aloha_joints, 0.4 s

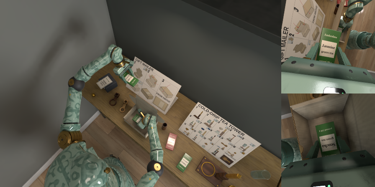R joints 86 -10 -89 52 -107 76 -68, 514 174 43, -11 43 -90, 97 24 0, 57. L joints 128 52 -94 64 -106 124 -98, 573 363 364, 11 -37 -92, -96 -29 0, 57. Torso joints 253. Base. Camera 317 -160 1280, 24 38 -89, 81 -59 -3
[2.234, 0.912, -1.645, 1.116, -1.842, 2.165, -1.718, 0.52, 1.501, -0.182, -1.559, 0.905, -1.860, 1.325, -1.182, 0.52, 0.253, 0.000, 0.000, 0.000]

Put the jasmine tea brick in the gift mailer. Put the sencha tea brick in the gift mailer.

[2.234, 0.911, -1.645, 1.115, -1.842, 2.165, -1.719, 0.43, 1.455, -0.201, -1.572, 0.853, -1.863, 1.285, -1.209, 0.43, 0.253, 0.000, 0.000, 0.000]
